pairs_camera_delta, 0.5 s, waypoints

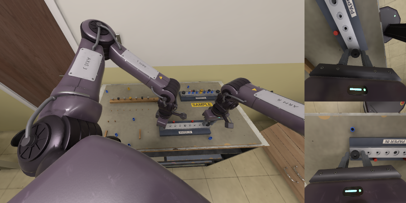R 333 131 608, 0 65 76, -99 10 -8, 36. L 64 140 601, 0 65 76, -40 70 -59, 37. Base. Head 36 50. Camera 625, 0 -64 -77

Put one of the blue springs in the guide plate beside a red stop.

R: position x=+0 y=-47 z=-55 rotation rx=+0.0 ry=+0.0 rz=-0.1 | L: position x=-1 y=-46 z=-55 rotation rx=+0.0 ry=+0.2 rz=-0.1 | base forward=+0 left=+0 turn_left=+0.0
